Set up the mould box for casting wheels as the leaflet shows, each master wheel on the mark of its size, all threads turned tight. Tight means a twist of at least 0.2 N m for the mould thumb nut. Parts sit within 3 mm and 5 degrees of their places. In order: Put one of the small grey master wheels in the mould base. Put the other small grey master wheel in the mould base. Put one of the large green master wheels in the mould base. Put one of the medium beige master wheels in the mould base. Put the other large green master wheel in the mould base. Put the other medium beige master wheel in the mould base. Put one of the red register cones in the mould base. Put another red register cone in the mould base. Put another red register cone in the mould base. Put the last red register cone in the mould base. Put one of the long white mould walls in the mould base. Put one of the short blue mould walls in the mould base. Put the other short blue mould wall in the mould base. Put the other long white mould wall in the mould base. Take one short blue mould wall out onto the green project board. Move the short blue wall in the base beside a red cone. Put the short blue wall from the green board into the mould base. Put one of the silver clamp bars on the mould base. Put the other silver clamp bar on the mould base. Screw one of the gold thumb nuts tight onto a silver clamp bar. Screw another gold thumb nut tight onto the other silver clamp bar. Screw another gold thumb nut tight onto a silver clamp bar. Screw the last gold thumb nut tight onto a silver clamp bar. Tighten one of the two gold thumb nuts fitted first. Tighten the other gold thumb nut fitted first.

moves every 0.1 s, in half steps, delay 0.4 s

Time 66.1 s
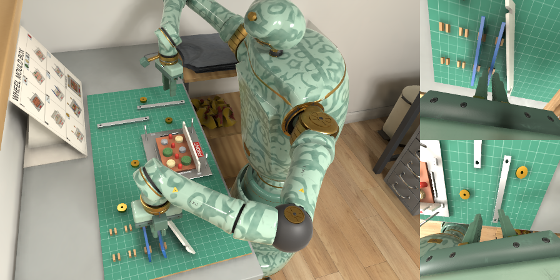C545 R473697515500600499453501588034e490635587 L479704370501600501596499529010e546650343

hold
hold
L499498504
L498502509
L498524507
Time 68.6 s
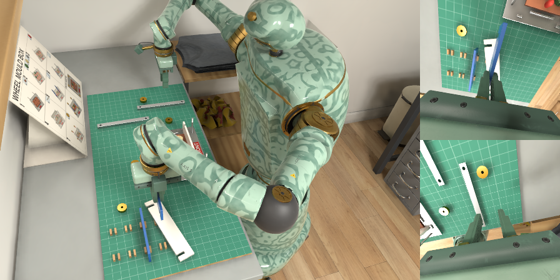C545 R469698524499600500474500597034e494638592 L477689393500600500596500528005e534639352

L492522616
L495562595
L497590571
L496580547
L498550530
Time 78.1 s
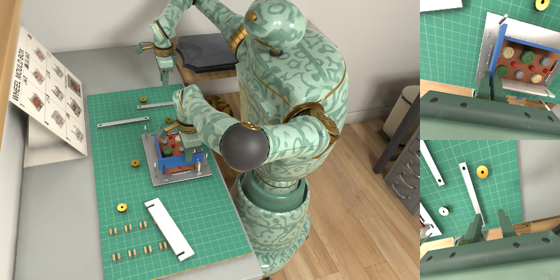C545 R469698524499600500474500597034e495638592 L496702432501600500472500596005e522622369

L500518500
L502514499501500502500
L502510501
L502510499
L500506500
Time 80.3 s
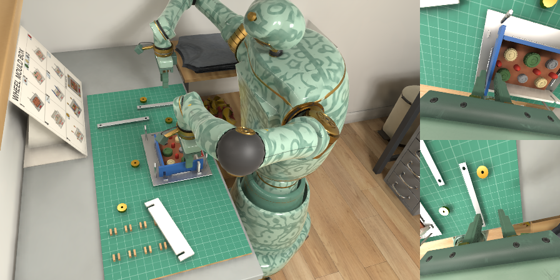C545 R469698524499600500474500597034e495638592 L496703431501600500473500596024e522623368

L468504376500594500500
L467506372498596501500
L467506370496598501500
L467508372498596501500
L468508376498592501500
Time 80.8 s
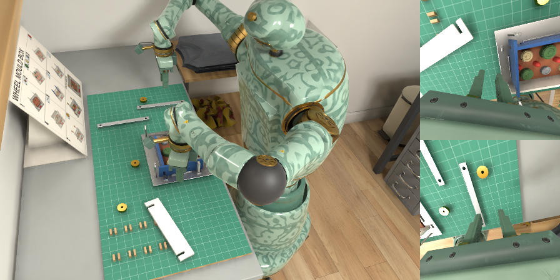C545 R469698524499600500474500597034e495638592 L490702409501600502532498595024e535633353

L474508395498578501500
L482506426499556502500
L491504459499532502500
hold
L499498496
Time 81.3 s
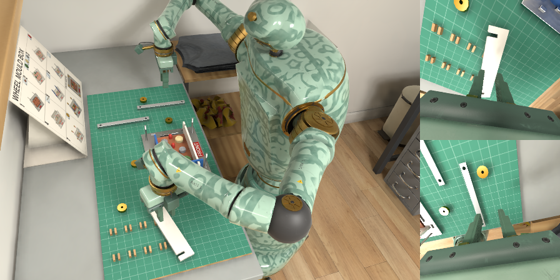C545 R469698524499600500474500597034e495638592 L481704378501600501591498542024e545646344

L500498500498500501500
hold
L502500506498496501538
L505502511498488501500
L513504519500478500500
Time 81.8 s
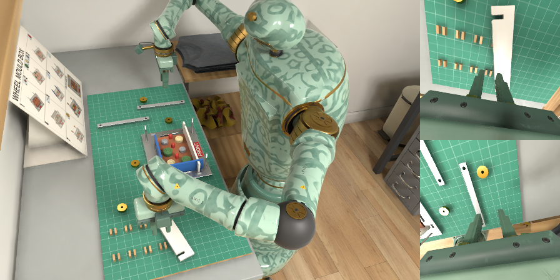C545 R469698524499600500474500597034e495638592 L480704372500600501596499528024e547647343

L520506530500466500500
L521506532500462500500
L517504524500470500500
L512504513500482500500
L506502507
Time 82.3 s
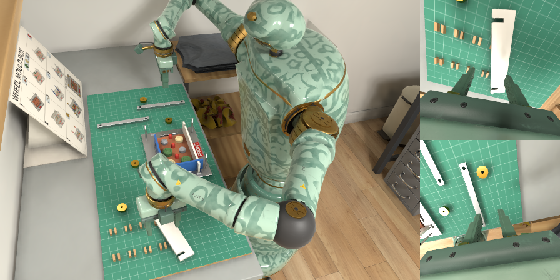C545 R469698524499600500474500597034e495638592 L482705376500600500591500542062e547647343

hold
hold
L504520501492500523500
L508538500482498542500
L507536502487500535500
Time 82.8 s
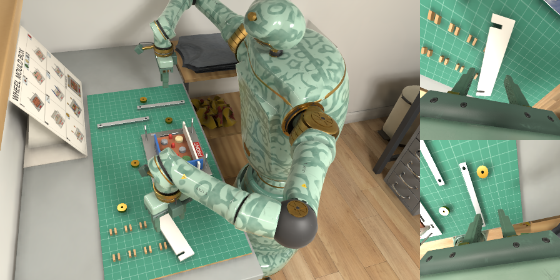C545 R469698524499600500474500597034e495638592 L485706380500600499583500556062e547646343

L501524502
L496520499
L497520497500500500460
L499512498500500500460
L500504500500500500460
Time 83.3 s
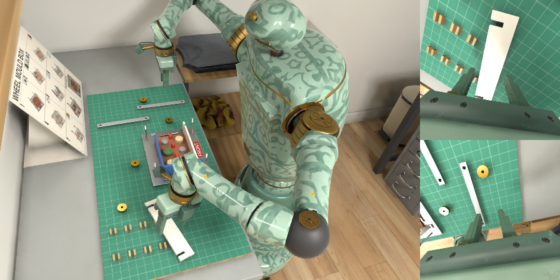C545 R470698524499600500474500597034e495638592 L485713380480598492581522555062e554651341

L500500500500500500490
L500496500500500500490
L502484499500500500490
L501468502
L501454502
L501444502
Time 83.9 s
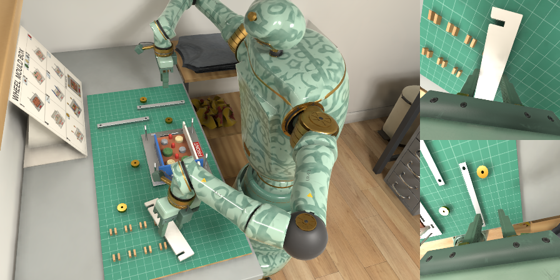C545 R469698524499600500474500597034e495638592 L485715380480598492581521555043e553652341

L502440499
L502438499
L500438500e501464504
L501442502e501468504
L500450500e501472504
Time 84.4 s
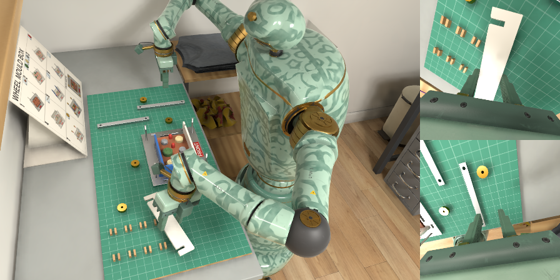C545 R469698524499600500474500597034e495638592 L485705380480598492581522555043e554647341

L501458502500502500500e497482505
L500474508499516498500
L501488518501530496500
L499496525501542496500
L498494530501550496500
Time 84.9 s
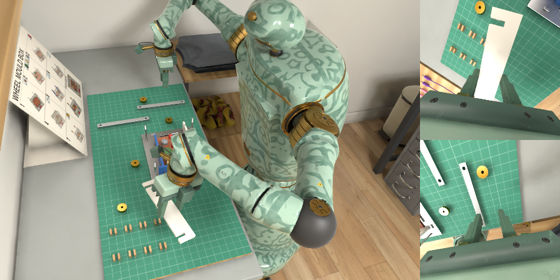C545 R469698524499600500474500597034e495638592 L485691379480598491581522555043e555640342

L499494534500556494500
R502496501500500500494 L502494537500560492500
R501476502 L500494539500564492500
R501456496 L498492540500568492500
R505458474498500499500 L499492542498570492500
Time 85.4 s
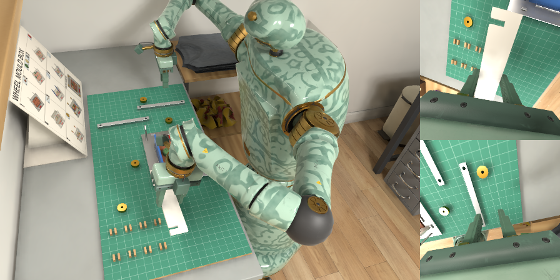C545 R469698524499600500474500597034e495638592 L484688385482598498595518525043e551641342

R510474452495500497500 L499492542496570493500
R511480433491500496500 L499494542496570495500
R513478420489500497500 L498492540496568495500
R517476408487500497500 L500494539495566495500
R519474402487498497500 L500494537493562496500
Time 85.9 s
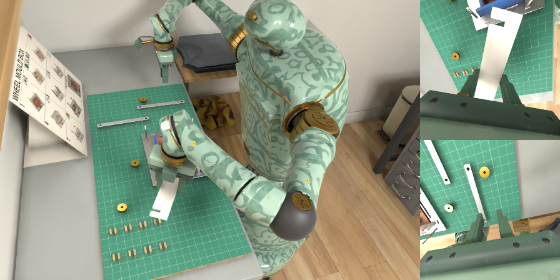C545 R470691521500600499474501597028e493633588 L484687396491599506593510466043e543642346

R519472395484498496500 L499494534493558498500
R520470389484500496500 L500492531493554498500
R519470385484500496500 L501494527496546499500
R520470385484498496500e474470418 L500496523500538500500
R520470385482498496500 L499498513514522505500
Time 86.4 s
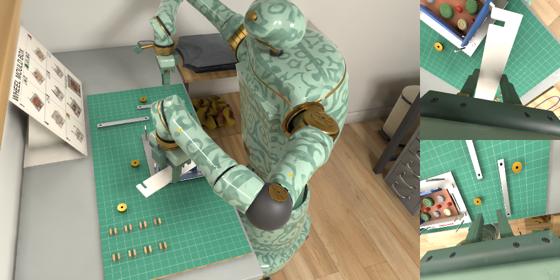C545 R474685498502599490474511596028e483624573 L484685406499600504558504419043e533642352

R519468387482500496500 L501498504532508510500
R520470391484500496500 L503498497550500515500
R519472395484500496500 L503500497559498517500e578572450
R515474403484500496500 L501500498561498519500
R514476413487500497500 L500500500561500519500
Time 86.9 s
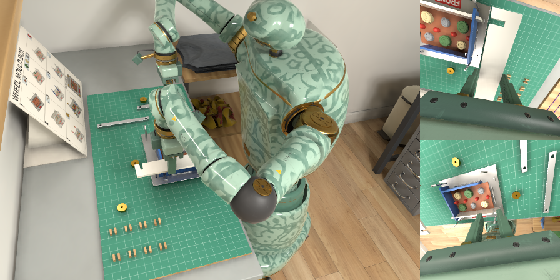C545 R478678469506597477473524593028e476617551 L483684411498600508528508404043e532646352

R513478424489500497500 L500500500554500516500
R513486432487500497500 L502500499545498513500
R516502429473500493500 L502498499527498507500
R520520422458500489500
R523528417446500486500
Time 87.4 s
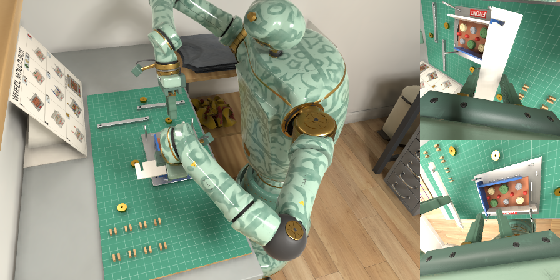C545 R483671444509594467474535590028e474615533 L483684411484581556523558422043e551664342

R524526421448500485500
R517514450464500491500
R507504479
hold
R501500502
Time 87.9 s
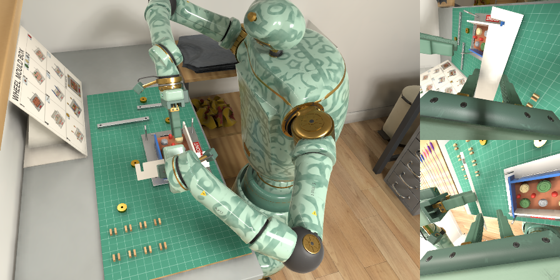C545 R487674424517578440479562575028e468629528 L483684411480571568521571433043e556667341

Re502492501 L500500500
hold
L501500502500502500500
L501500504
hold
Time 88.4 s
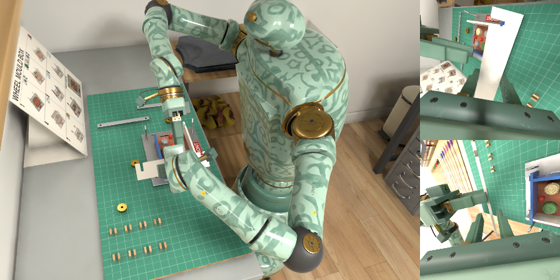C545 R489676419519571432480571568028e467631528 L483684411480571568521571433043e556667341

hold
hold
R504508493
R507516486
R509522479
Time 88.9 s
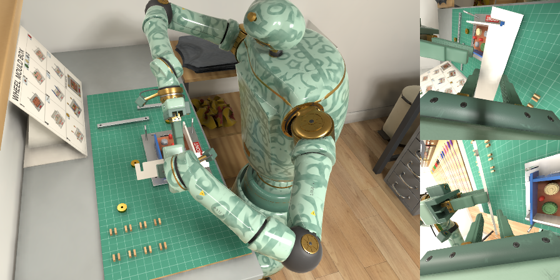C545 R489676419519571432480571568028e467631528 L483684411481571568521571432043e555667341

R509524479
R509522481
R507516486
R506510490
R503506495
hold
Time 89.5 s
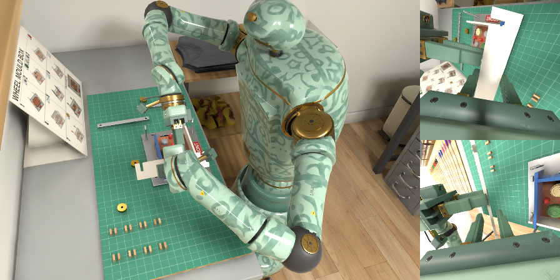C545 R490681415519571432480571568028e467633522 L483684411481571568521571432043e555667341

hold
R502498501500500500472
hold
hold
R500500500
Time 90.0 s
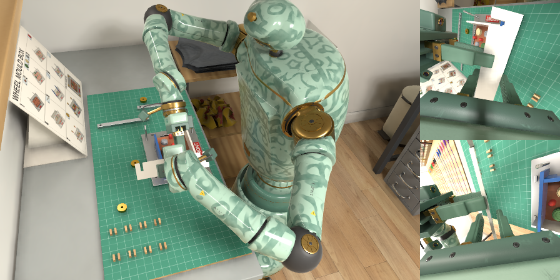C545 R491683413519571432480571568028e467634520 L483684411481571568521571432043e555667341

hold
L502498499496500499500
hold
hold
L502500501
